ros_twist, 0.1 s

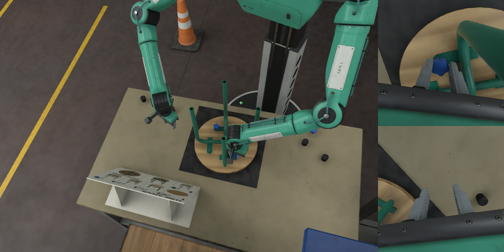R 515 -285 115, -1 1 -100, -14 -99 -1, 43. L 475 52 55, 0 -1 -100, 10 -100 1, 28. Base. Camera 1001 336 1431, -35 -35 -87, -55 83 -12

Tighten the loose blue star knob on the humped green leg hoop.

right_twist: {linear: {x: 0.000, y: 0.000, z: 0.000}, angular: {x: 0.00, y: 0.00, z: 0.00}}
right_gripper: {position: 0.043}
left_twist: {linear: {x: -0.004, y: 0.000, z: 0.000}, angular: {x: -0.02, y: 0.04, z: -2.19}}
left_gripper: {position: 0.018}
cmd_vel: {linear: {x: 0.000, y: 0.000}, angular: {z: 0.00}}
